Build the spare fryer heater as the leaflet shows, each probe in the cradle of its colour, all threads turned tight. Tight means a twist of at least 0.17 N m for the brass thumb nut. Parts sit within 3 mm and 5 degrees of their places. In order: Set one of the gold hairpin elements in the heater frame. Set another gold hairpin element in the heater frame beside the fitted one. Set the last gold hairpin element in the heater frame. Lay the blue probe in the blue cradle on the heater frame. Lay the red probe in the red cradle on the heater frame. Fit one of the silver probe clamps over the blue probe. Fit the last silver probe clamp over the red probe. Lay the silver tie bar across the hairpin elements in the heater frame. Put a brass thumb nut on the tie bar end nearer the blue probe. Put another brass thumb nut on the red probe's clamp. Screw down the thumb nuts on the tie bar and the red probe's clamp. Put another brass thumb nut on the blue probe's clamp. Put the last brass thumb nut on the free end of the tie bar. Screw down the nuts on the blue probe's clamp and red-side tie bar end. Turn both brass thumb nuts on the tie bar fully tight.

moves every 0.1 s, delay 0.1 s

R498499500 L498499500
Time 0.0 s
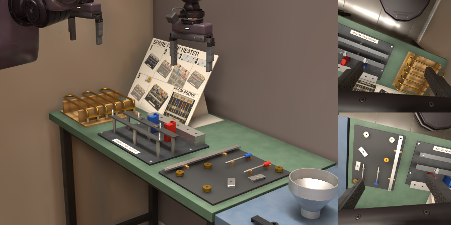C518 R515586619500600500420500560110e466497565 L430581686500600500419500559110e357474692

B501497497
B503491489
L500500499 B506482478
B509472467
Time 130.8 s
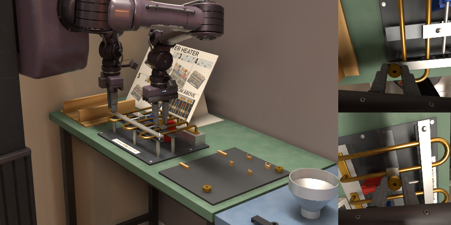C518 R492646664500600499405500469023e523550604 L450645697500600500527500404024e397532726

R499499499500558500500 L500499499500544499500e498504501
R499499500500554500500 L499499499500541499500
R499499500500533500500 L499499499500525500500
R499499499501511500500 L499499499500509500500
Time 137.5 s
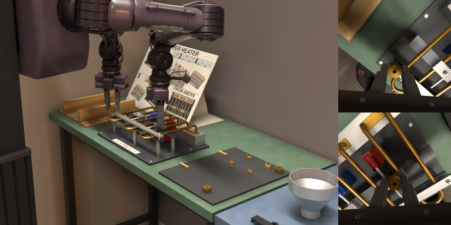C518 R493646665500600500497500400024e523550603 L450645698500600500594500466024e395535727

R499499499500558500500e499500502 L499499498499544500500e502499499
R499499499500558500500e499499503 L499499498499545500500
R499499499500558500500e499497503 L499499498500545500500e502498499
R499499499500558500500 L499499498500544500500e499502501
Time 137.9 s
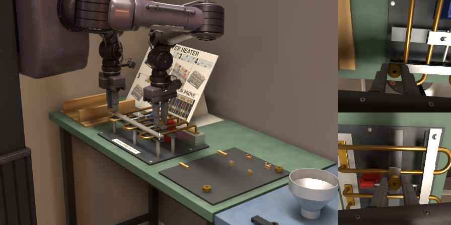C518 R493646665500600499420500440024e523550604 L450645698500600500550500414024e397532726

R499499499500558500500e499501502 L499499499500544500500
R499499499500558500500e500500501 L499499499500544500500e500502500
R499499499500544500500 L499499499500534500500
R499499499500521500500 L499499499500516500500
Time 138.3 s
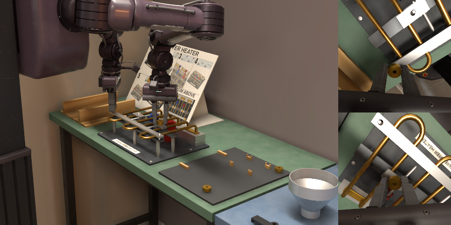C518 R492646665500600499403500525024e523550604 L450645697500600500484500401024e397532727

hold
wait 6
R498499499500500500510 L499499499500500500510
R498499499500500500509 L499499499500500500509
hold
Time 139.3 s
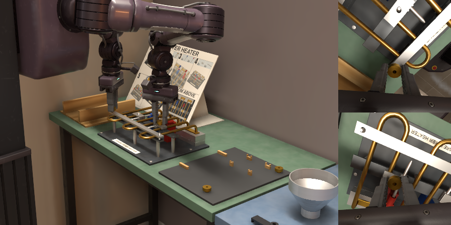C518 R492646665500600499409500542024e523551603 L450645697500600500470500404024e397532726

hold
hold
R500499500 L499499500
R500499500500487500500 L499499500500490500500
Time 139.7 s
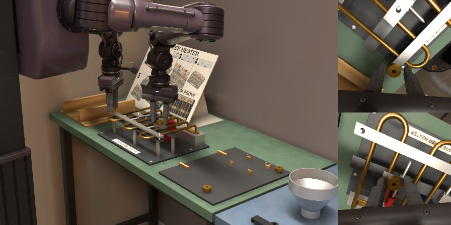C518 R492646664500600499409500542033e523551603 L450645697500600500470500404033e397532726

R500499499500463500500e500492503 L499499499500471500500
R500499499500447500500 L500500499500459500500
R500499499500442500500e499485507 L499500500500456500500
R499500499501442500500 L499499500500456500500
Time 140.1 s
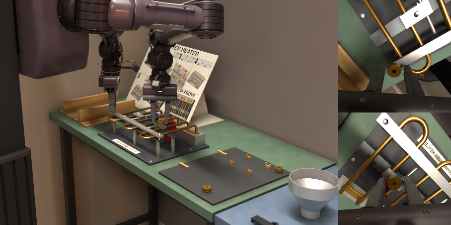C518 R492645665500600499400500495033e523548605 L450645697500600500508500400033e395535727

R499499500501442500500 L499499499500456500500
R499499499500442500500 L499500499500456500500
R500499499500442499500e497486508 L500500499500456500500
R500499499500443499500 L500499499500455500500
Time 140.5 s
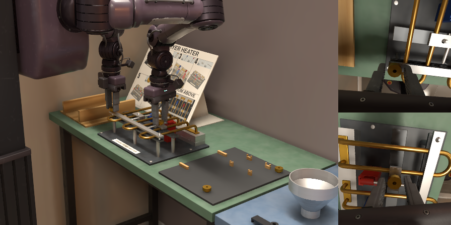C518 R492646665500600500442500418033e523543607 L450645697500600500569500428033e392540728

R500499500500443500500 L499499499501455500500
R499500499500442500500e497485506 L499500499501456500500
R500499499501442500500 L500500499500456500500e499506500
R499499499500442500500 L500499499500456500500
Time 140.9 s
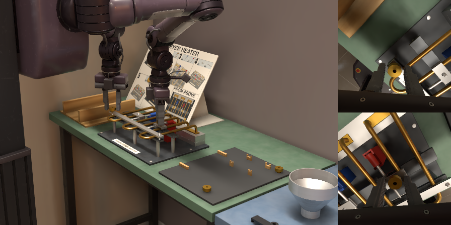C518 R492646665501600500527500404033e521536610 L450645697500600500599500488033e390545729

R499499500500442500500 L500499499500456500500
R499499499500442500500 L499500499500456500500
R500499499500442500500e497495504 L499499500500455500500
R499499499500442500500e500502500 L499499499500455500500e502501499
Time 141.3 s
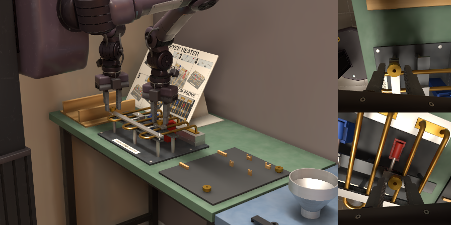C518 R492645665500600500592500461033e519529613 L450645697500600500584500554033e389549728

R499499499500443500500e501503499 L499499499500456500500e504497499
R500499499501442500500e500501500 L500499499500456500500
R500500499500442500500e500501500 L499500499500456500500e500505499
R499500499500442500500e499501501 L499499499500456500500e502498499
